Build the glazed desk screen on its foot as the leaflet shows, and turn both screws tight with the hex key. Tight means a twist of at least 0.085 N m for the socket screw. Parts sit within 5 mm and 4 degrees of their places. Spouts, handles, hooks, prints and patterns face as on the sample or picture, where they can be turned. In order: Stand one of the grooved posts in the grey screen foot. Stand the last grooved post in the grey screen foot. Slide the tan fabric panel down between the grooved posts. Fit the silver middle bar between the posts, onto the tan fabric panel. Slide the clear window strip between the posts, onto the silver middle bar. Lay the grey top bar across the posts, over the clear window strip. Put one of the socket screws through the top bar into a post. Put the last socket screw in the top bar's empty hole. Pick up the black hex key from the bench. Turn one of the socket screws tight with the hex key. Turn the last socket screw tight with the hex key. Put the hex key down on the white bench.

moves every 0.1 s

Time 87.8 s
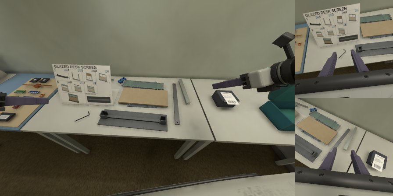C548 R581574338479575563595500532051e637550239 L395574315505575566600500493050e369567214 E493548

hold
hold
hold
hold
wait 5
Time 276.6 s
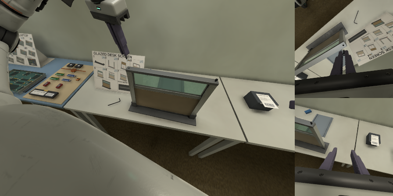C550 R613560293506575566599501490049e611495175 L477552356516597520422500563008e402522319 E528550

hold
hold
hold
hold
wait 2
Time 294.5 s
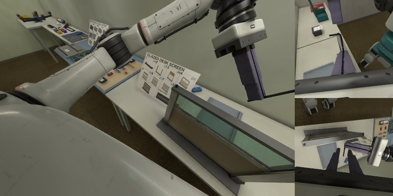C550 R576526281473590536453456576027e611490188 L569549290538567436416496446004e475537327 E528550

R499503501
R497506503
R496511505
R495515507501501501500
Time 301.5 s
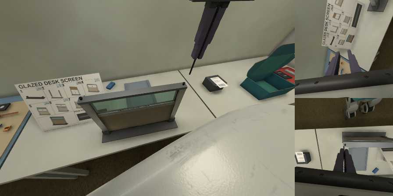C550 R539541327500600500400500494004e604493298 L374560272481575563553562442027e383533159 E472550

L497501499
L499500500500500500500
L500500500
hold
hold
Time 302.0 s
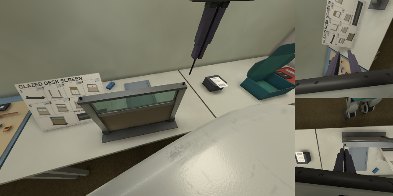C550 R539541327500600500400500494004e604493298 L373560272481575563553562442027e384533158 E472550

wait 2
R499502500
R499506500500499500500
R498511500500498500500
R498514501500498501500
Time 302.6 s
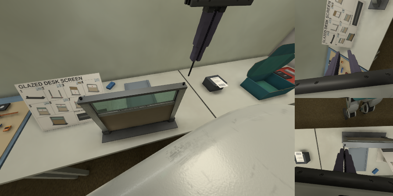C550 R538543327500600500400500493004e605494298 L373560272481575563553562442027e384533158 E472550

R498515501
R498514501500499501500
R498512500
R498509500500499500500
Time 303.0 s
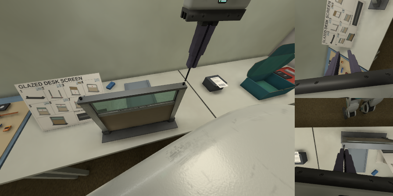C550 R537549327499600500400499491004e606497299 L373560272481575563553562442027e383533158 E472550

R500507500
R500505500
R500504500
R500503500500503500500
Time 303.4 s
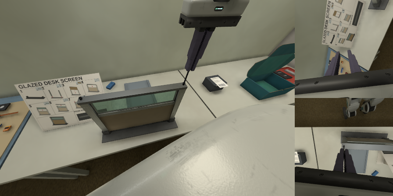C550 R537552327499600500400499490004e606497300 L373560272481575563553562442027e383533158 E472550

R500502500500516500500
R500502500500530500500
R500502500500542500500e500495496
R500502500499549500500
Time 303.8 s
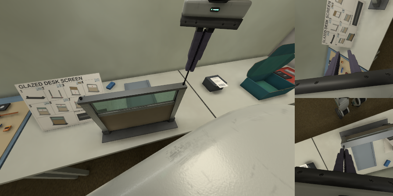C550 R537552327499600500405499531004e606496299 L373560272481575563553562442027e384533158 E472550

R500502500499552500500
R500502500500552500500
R500502500500552500500
R500502500499553500500
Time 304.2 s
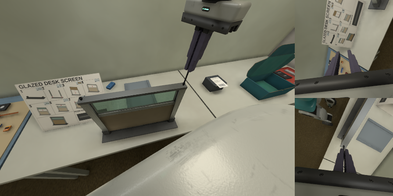C550 R537553327499600500455499589004e605491294 L373560272481575563553562442027e384533158 E472550

R500502500499553500500
R500502500500553500500
R500502499500553500500
R500502500500552501500e495488488
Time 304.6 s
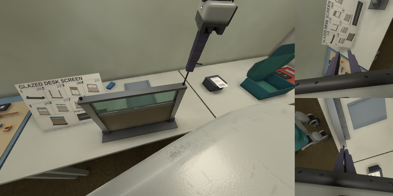C550 R537553327499600500533500594004e602484288 L373560272481575563553562442027e384533158 E472550

R500502500499552501500e498495494
R500502500499553500500e500500499
R500502500499553500500e501501501
R500502500500552500500e501500500
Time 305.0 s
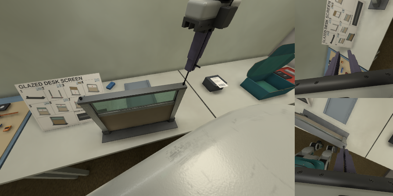C550 R537552327499600500586501551004e601482287 L373560272481575563553562442027e384533158 E472550

R500502500500552500500e501501501
R500502500500553500500e501502501
R500502500499553501500e501502501
R500502500499553501500e501502501
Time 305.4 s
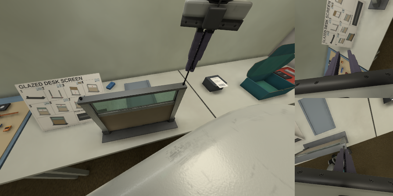C550 R537553327499600501594502465004e602483287 L373561272481575563553562442027e384533158 E472550

R500502500500553500500e500500500
R500502500500552500500e499499500
R500502500499552500500e500500501
R500502500499549500500e497497498
